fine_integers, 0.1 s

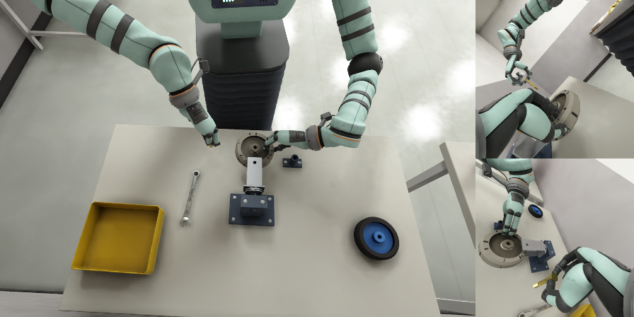R 472 -126 185, 1 0 -100, 87 49 1, 3, tips 16 27 90, 16 48 91, 6 38 53. L 461 47 90, -5 -40 -92, 13 91 -40, 10, tips 13 -27 104, 17 -51 105, 4 -50 106. Base. Camera 787 -86 720, -43 4 -90, 9 100 1
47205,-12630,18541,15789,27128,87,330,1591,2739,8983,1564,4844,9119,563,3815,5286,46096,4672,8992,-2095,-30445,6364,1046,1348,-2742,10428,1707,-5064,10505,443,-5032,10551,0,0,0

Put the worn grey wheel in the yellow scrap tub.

47177,-12604,18567,15790,27120,82,29,1572,3212,8833,1626,4429,8872,564,3825,5289,42327,5212,10366,-2140,-30370,6441,22,1566,-5290,9299,1672,-3417,9802,435,-4058,10097,-3,12,2
